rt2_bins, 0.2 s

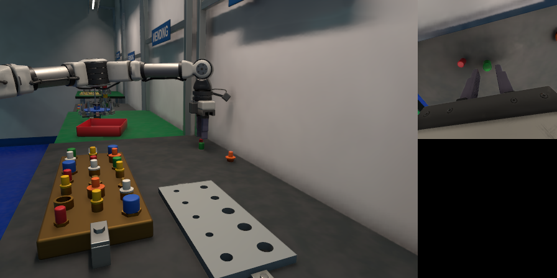R 880 2 53, 1 -1 -100, -5 -100 1, 32. Base. Camera 473 -845 256, 44 87 -23, 89 -45 3

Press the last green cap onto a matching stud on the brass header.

0 127 128 113 128 128 128 181 128 128 128
